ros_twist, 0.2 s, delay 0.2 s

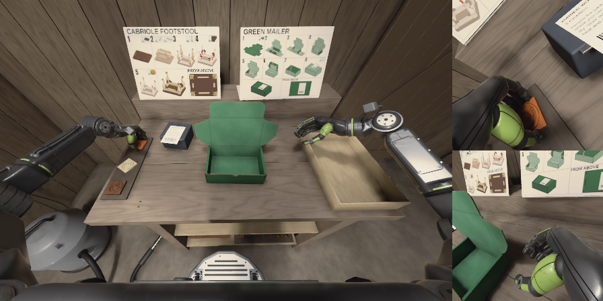R 513 -287 1014, -17 75 -64, 97 23 1, 37, tips 15 21 124, 21 73 125, 4 73 125, -12 73 122, -27 76 109. L 606 414 883, 1 0 -100, -99 14 -1, 52, tips 16 -12 124, 21 -79 125, 4 -79 125, -13 -78 122, -27 -76 109. Base. Head 0 49. Camera 101 0 1410, 66 0 -75, 0 -100 0

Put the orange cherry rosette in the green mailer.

right_twist: {linear: {x: 0.000, y: 0.002, z: 0.000}, angular: {x: 0.00, y: 0.00, z: 0.00}}
right_gripper: {position: 0.037}
right_thumb: {thumb_x: 0.000, thumb_y: 0.000, thumb_z: 0.000}
right_index: {index_x: 0.000, index_y: 0.000, index_z: 0.000}
right_middle: {middle_x: 0.000, middle_y: 0.000, middle_z: 0.000}
right_ring: {ring_x: 0.000, ring_y: 0.000, ring_z: 0.000}
right_little: {little_x: 0.000, little_y: 0.000, little_z: 0.000}
left_twist: {linear: {x: 0.001, y: 0.001, z: 0.105}, angular: {x: 0.00, y: 0.00, z: 0.00}}
left_gripper: {position: 0.037}
left_thumb: {thumb_x: -0.001, thumb_y: 0.007, thumb_z: 0.005}
left_index: {index_x: 0.000, index_y: 0.000, index_z: 0.000}
left_middle: {middle_x: 0.000, middle_y: 0.000, middle_z: 0.000}
left_ring: {ring_x: 0.000, ring_y: 0.000, ring_z: 0.000}
left_little: {little_x: 0.000, little_y: 0.000, little_z: 0.000}
cmd_vel: {linear: {x: 0.000, y: 0.000}, angular: {z: 0.00}}
head: {pan: 0.00, tilt: 0.00}
